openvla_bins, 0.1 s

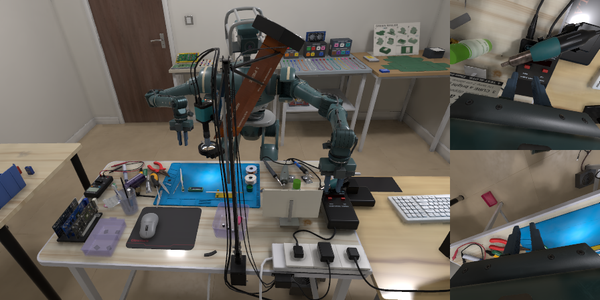R -214 -36 1335, 3 92 38, 97 7 -23, 20. L 392 139 950, 5 85 53, 99 1 -10, 30. Base. Camera 771, -6 -84 -54

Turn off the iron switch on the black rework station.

128 128 128 128 128 128 47 121 119 130 123 128 129 92 128 128 128
